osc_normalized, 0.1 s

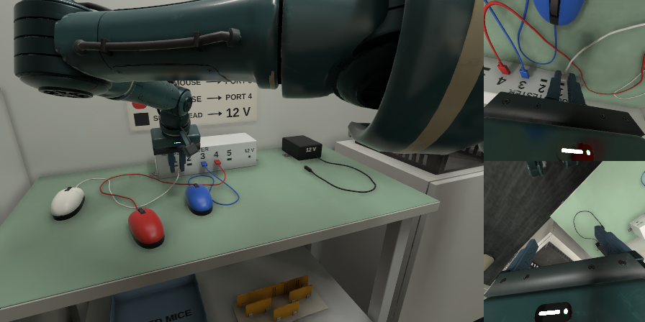R 416 31 362, 0 0 -100, 0 100 0, 110. L 435 592 50, 37 20 -91, -50 86 -1, 14. Base. Camera -203 303 327, 92 16 -36, 17 -98 0

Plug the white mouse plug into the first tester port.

[0.000, 0.000, 0.000, 0.000, 0.000, 0.000, -1.00, 0.000, 0.000, 0.000, 0.000, 0.000, 0.000, 0.99, 0.000, 0.000, 0.000]
